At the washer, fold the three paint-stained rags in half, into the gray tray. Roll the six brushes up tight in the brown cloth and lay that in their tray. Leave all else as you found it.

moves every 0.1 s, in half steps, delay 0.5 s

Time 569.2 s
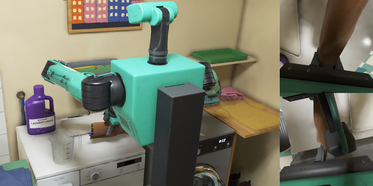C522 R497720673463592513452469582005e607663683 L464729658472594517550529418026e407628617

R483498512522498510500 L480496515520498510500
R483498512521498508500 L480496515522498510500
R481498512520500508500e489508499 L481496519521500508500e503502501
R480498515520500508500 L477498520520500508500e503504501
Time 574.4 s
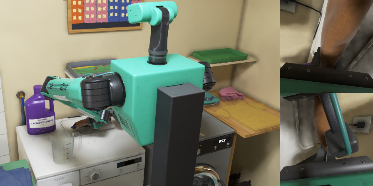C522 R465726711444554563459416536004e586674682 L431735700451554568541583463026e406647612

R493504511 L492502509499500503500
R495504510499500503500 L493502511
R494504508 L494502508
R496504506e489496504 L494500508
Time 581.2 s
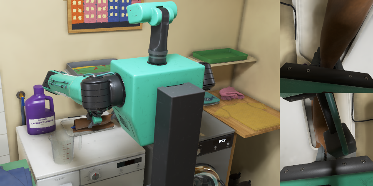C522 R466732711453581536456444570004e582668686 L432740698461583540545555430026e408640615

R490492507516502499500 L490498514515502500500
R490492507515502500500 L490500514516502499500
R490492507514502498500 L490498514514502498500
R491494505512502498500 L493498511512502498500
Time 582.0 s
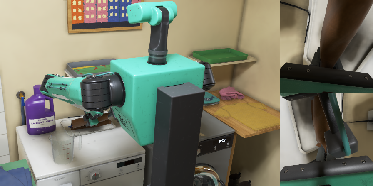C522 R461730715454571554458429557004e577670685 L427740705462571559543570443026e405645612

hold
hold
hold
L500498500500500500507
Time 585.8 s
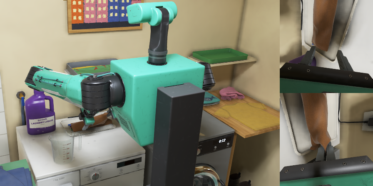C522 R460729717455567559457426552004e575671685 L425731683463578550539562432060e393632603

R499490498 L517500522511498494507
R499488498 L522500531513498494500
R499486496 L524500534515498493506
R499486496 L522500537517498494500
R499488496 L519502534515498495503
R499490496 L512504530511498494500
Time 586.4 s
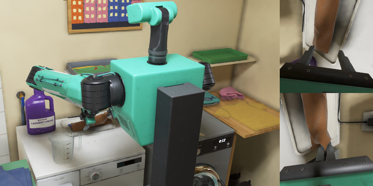C522 R460729716455567559457426552004e575671685 L427731685464577552540564434067e394633604

R499492498 L505506528
L500510525504500499500e520508517
L495510525e520508517
L493508523
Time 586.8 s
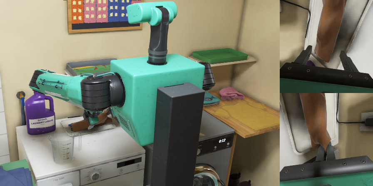C522 R460726716456567559457426552004e575670685 L431731693466573559544568442079e397638606

L492508520
L491504518
L491502518500500500494
L492502515
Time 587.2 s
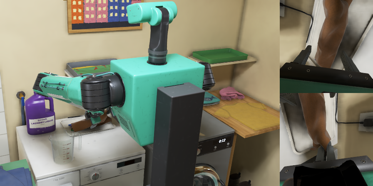C522 R459725716456567559457426552004e575670686 L433733699467570563547570446082e400641608

L494504513500500500490
L495504510
L496504508500500500490
L497506505
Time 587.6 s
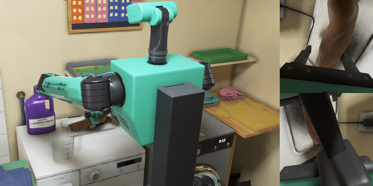C522 R459725716455567559457426552004e575670685 L431735704467570563547570446082e402642610

L499506504500500500496
L499502503
L498500501
hold
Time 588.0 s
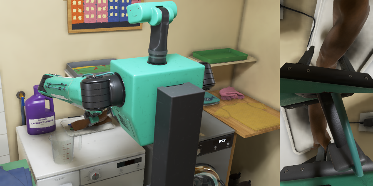C522 R459725716455567559457426552004e575670685 L429737708467570563547570446066e404644611

hold
hold
hold
hold
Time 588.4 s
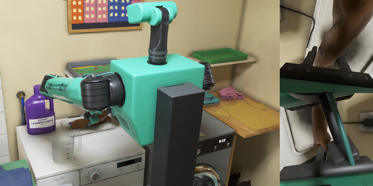C522 R459725716455567559457426552004e575670685 L429738709467571563547570446052e405645612

R501496497
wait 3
L501500497500500500497
L503500497500500500496
L503502495
L503502495502500499497
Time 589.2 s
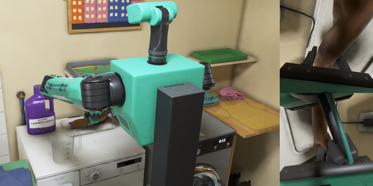C522 R459725716455567559457426552004e575670686 L429738709467571563547570446052e405645612

L503502495
L503500495500500500497
L503500495
L503502495500500500497
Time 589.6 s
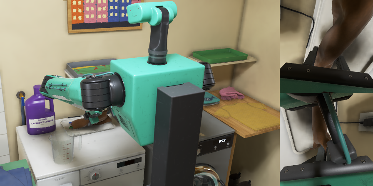C522 R459725716455567559457426552004e575670686 L429739709467571563547570446048e405645612

hold
L501498497500500500497
hold
L501496497501500502497
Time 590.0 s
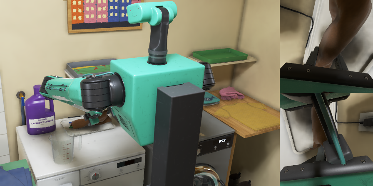C522 R459725716455567559457426552004e575670686 L429739709467570563547570446042e405646611

hold
L501498497500500500497
hold
L499498498500500500497
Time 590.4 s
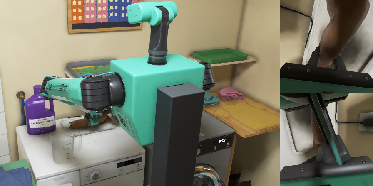C522 R459725716455567559457426552004e575670686 L430740708467570563547570446036e405646611

hold
L501498497500500500497
hold
hold
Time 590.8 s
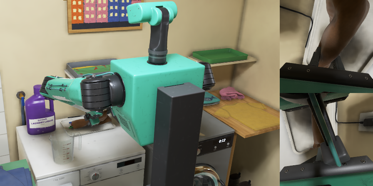C522 R459725716455567559457426552004e575670686 L430740708467570563546570446030e406646611

hold
hold
R501496497 L501498496
R503494497499500503500 L501494496500500500500
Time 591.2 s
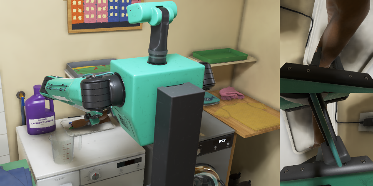C522 R459725716455567559457426552004e575670686 L430740708467570563546570446027e406646611

R505492496 L503488495499500503500
R505490496497500505500 L503484495497498505500
R507486496496500506500 L504480494497498505500
R509486495496500506500 L506478492496500506500e506480511
R512484492496500506500 L509476489496500506500e506476511
R513484487496500506500 L512476484493500504497
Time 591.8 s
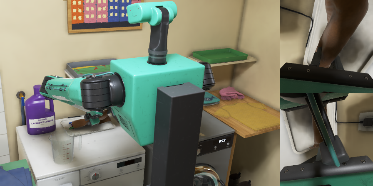C522 R460725716455567559458426552004e576670686 L430739708466570563545571446026e405646611

R517482482493500504500 L516478478492500502500
R520482477492500501500 L521478472492500501497
R521482472489500499500 L523478467489500499500
R522482470489500497500 L524478465489500499497
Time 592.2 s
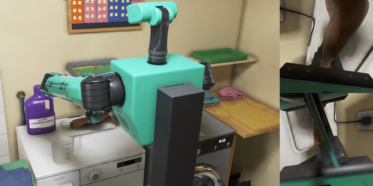C522 R461722716452567557461426555004e578669686 L431735707463570561543571444025e406643613

R524484469489500497500 L526480462489500497500
R525484467489500497500 L526482462489500497497
R525486467486500496500 L528484462486500494500e499482503
R526490464483500493500 L529490459483500493500e499480503
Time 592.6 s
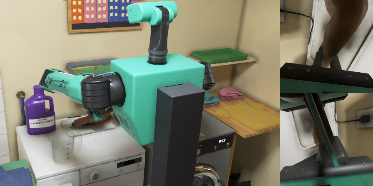C522 R465719712451569553462428559004e583668686 L435731702462573557542568440019e405638613

R528494464480500490500 L531494454480500490500e501486504
R530496461477500488500 L535496451477498488500
R529496459477500486500e507478510 L535496451477498486500
R531498460476500485500 L537500452477500486500
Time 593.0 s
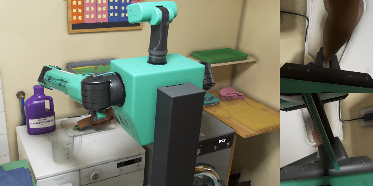C522 R470716705452574547461434565004e588666687 L440727695464579550542562434015e404634613

R531500460476498485500 L535500453477500486500
R530500461477498486500 L537500452476500485500
R527502466477500486500 L534502455476500485500
R522504470475500487500 L530504461477500486500e503506501
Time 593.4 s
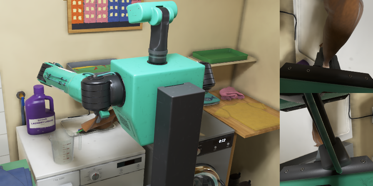C522 R476715698458584535457448574004e591663688 L448726686470588537547547426015e403630613

R519508475474500485500 L525506467477498486500e508506506
R518512477476500485500 L522506470475498487500
R516512478477500486500 L520508470474500485500
R514512479477500486500 L520510470476500485500
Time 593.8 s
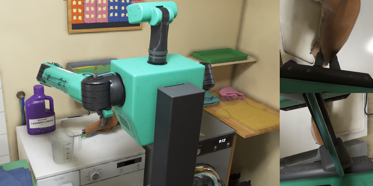C522 R483715690467592519452466581004e593659689 L455726676480596521551529419015e402630613

R514510479476500485500 L521508472477500486500
R514510479477500486500 L519508473477498486500
R513508483479500488500 L517506476479498488500
R513508483482500489500 L515506476482500489500
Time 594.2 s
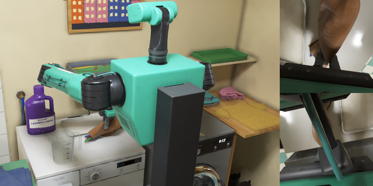C522 R487717686477597502450486586004e592658689 L461728669489599503553509416015e403631613

R508504487487500492500 L511504482487500492500
R506502492491500497500 L506502487492500494500
R503498495496500499500 L504502492
hold
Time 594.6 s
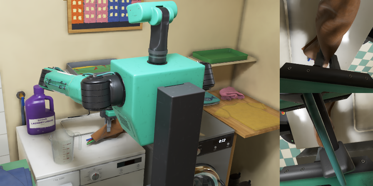C522 R490720682487598485450506586004e590659689 L465730664500599487553489416015e404636613

hold
hold
hold
hold
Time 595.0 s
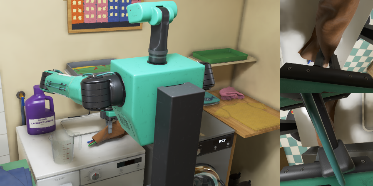C522 R492722680492597476451517585004e589660689 L467731661505597478552479417015e405639613

R499500498 L501498496499498503500
R501502496497500503500 L501498496497498505500
R503504495494500508500 L503496495494500508500
R504506494494500513500 L503494495493500511500
R506510494494500514500 L504492492492500513500
R506514492492500515500 L504492492492500515500
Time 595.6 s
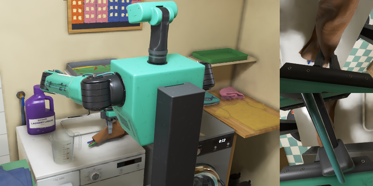C522 R492721680492597476451517585004e589660689 L467731661505597478552479417015e405639613

R504514492490500516500 L504492492490500516500
R506512492490500516500 L502490493490498516500e533488525
R503510491490500516500 L503488491490498516500
R503510489490500516500 L503488491490500516500
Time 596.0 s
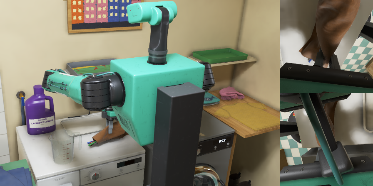C522 R492723679487595473450517585004e592662688 L467730661499597475553479418015e407639615

R503510489492500515500 L504490492492500515500
R501508491494500513500 L502490493494500513500
R500506494495500510500 L500492494495498510500
R498502494 L501494496
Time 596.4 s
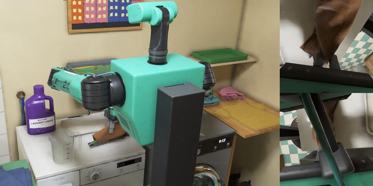C522 R494726678476591467448516584004e598664685 L468729659489594468555480419015e413637620

R501500496499500503500 L499496498499500503500
hold
hold
hold
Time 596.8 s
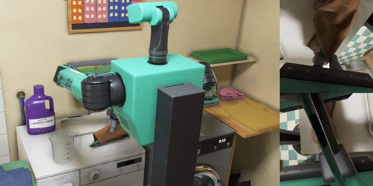C522 R494728677466586462446516583004e603667682 L469727658479590463557481420015e419635623

L499498496
R497498499
L498500501
R497500503502500499500 L496502506502498499500
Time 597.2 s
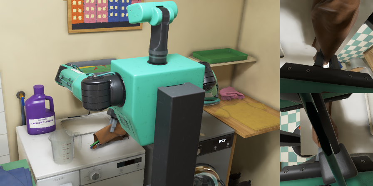C522 R494729677464584460445515582004e604668681 L469727658476589461558481421015e421635624

R494502508503502497500 L492504509504500499500
R491502511505502496500 L491506511504500499500
R490504514 L490508514503500497500
R490504514506500498500e482496508 L488510514505500496500
R490504514507500496500 L488510514508500498500
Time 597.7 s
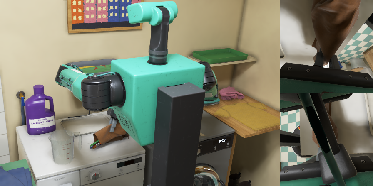C522 R494729677464584461446515582004e604668681 L469727658476589462558481421015e421635624

R490502514509502495500 L490512514510500497500
R491502511509502495500 L490512514509500495500
R493504511511502494500 L490514514510502493500
R491504511512502492500 L492516513512502492500
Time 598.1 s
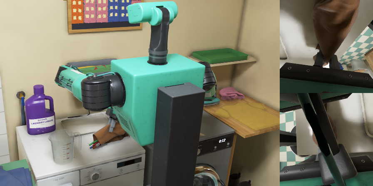C522 R492730680465586463447514583004e602668682 L467729662478591464557482420015e420636624

R490502509512502492500 L492516513514500491500
R490502509514500491500 L490514514514500491500
R492504509514500491500 L491514511512502492500e486506490
R490502509514500491500 L491516511512502492500e486504490
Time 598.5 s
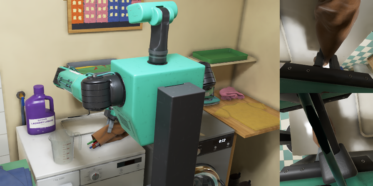C522 R490731684468589469448510585004e599667684 L465732665480593470556486419015e419637623

R490502509512502492500 L490516514514500491500
R489502510513502489500 L490516514516500491500
R490500507513500489500 L491514511513500489500
R490498507512500492500 L492514509511500490500
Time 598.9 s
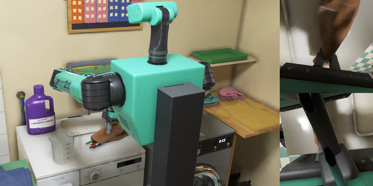C522 R488732686473594478449505586004e595666685 L463736668486597479554490417015e415639620

R492498507508500493500 L494512508508500493500
R494500502507500496500 L497508505507500496500
L499504503
R499498498 L499502498502500499508
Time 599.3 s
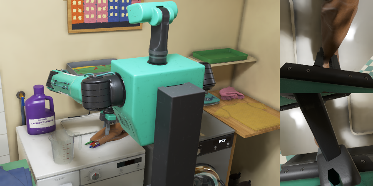C522 R486733689480597487450501587004e590665687 L461739672492599489553495416015e411640617

hold
L501502497503500501508
hold
L499500498500500500500
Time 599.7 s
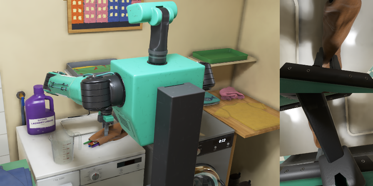C522 R485734690484598494450498586004e586665688 L460741674497600495553497415017e408642615

hold
hold
L501500496
hold
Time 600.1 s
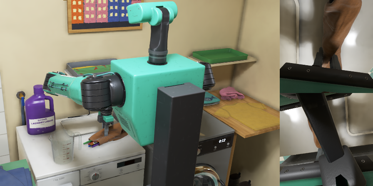C522 R485734691484598494450497586004e585665688 L460741674497600496554498416017e408642615

hold
hold
hold
R500498500500500500507 L499500498500502500510
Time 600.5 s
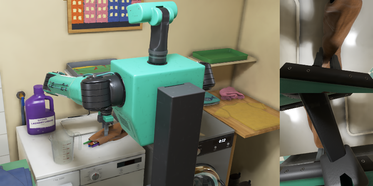C522 R485733691484598494450497586004e585665688 L460741674497600495554497416017e408642614

L499500498500502500509
R496500501 L498498501
R497502503 L497496503501500502505
R496504506 L496492506
R496504506 L496492506500500500504
R496506506503500501500 L496490506502500499500
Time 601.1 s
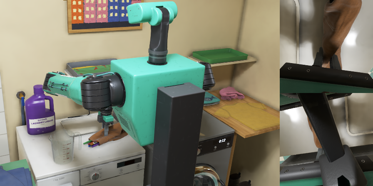C522 R485734691484598493450497586004e585665688 L460741674497600495553497415019e408642614

R496506506504498501500 L494488506504502501500
R494506506504498501500 L492486507505502503500
R494506506505496503500 L492484509505502503503
R496506506505496503500 L492484509507502502500
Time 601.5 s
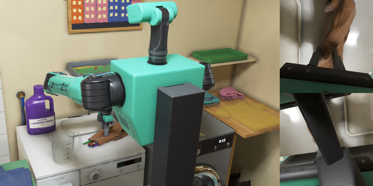C522 R484734692484598493450498586004e585665688 L459741675497600495553498415032e408642615

R496506506505498503510 L494482506507504502500
R497502505503498503503 L492480502507504502500
R499496504504500505504 L494478500507502502500
R502490506504502505500 L495476497506500500500e491482497
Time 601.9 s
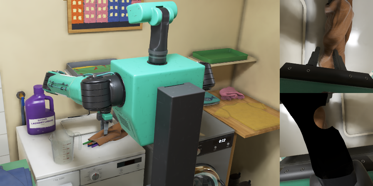C522 R483736694484599495449496586004e584666687 L458739677496600498552500415036e408641615

R505486503501504504507 L496474495506500500500
R506482500501504504500 L498474492506500500500
R506480498502504506503 L498474488506500500497
R506478492502502506500 L501476483
